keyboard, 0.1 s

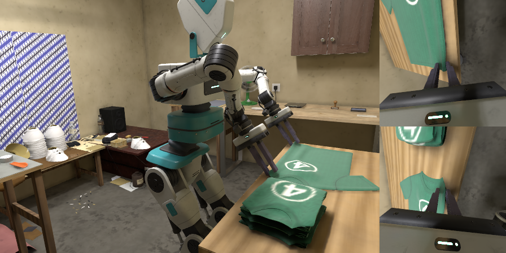R 287 407 904, 48 82 -31, -69 57 45, 22. L 497 406 1222, 48 82 -32, -69 57 45, 22. Base. Camera 1212, -1 24 97, 100 4 0

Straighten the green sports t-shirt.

R> a2 r4 w1 L> a2 r4 w2
